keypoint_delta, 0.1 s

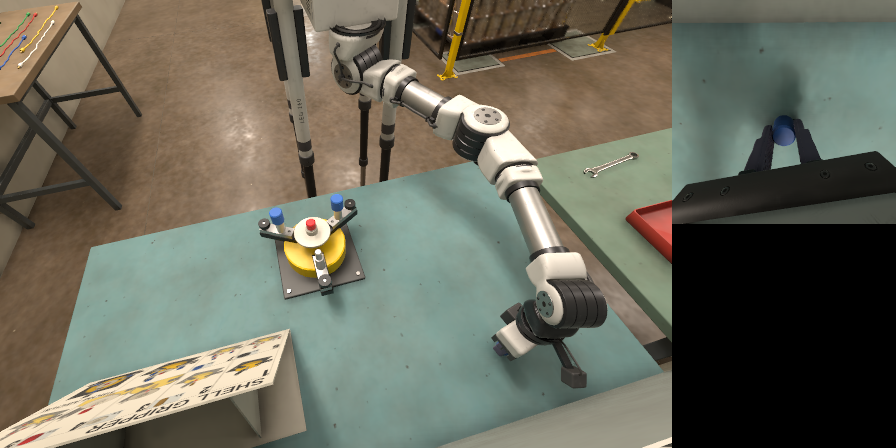R 314 656 164, 1 100 0, -89 1 -46, 28. Base. Camera 679, -4 81 59, 100 5 0

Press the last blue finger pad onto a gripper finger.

R500500500475500487525500513 B500500500
